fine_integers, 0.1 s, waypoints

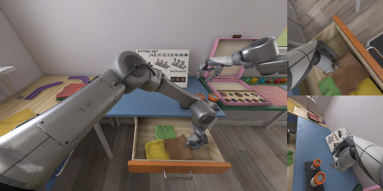R 664 -335 967, 16 19 -97, 63 74 24, 26, tips 15 30 134, 25 72 135, 7 72 135, -10 44 71. L 415 -234 705, 0 48 -88, 1 88 48, 0, tips 18 -45 132, 25 -61 134, 6 -60 134, -11 -47 61. Base. Head 0 38. Camera 141 -3 1256, 79 0 -62, 0 -100 0
66423,-33483,96725,10489,28483,3527,2577,1512,2958,13406,2540,7159,13508,684,7152,13530,-1048,4379,7133,41520,-23447,70545,136,30407,7848,0,1775,-4460,13209,2539,-6059,13418,619,-6000,13377,-1085,-4676,6057,0,0,0,9,6635

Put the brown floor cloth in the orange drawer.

66375,-33569,96799,10593,28486,3562,2562,1538,2938,13410,2538,7084,13507,687,7077,13534,-1060,4310,7073,41489,-25369,69140,969,30401,7382,29,1773,-5048,13011,2485,-5884,13324,692,-5844,13285,-1083,-4680,6050,36,-10,-3,-94,6691
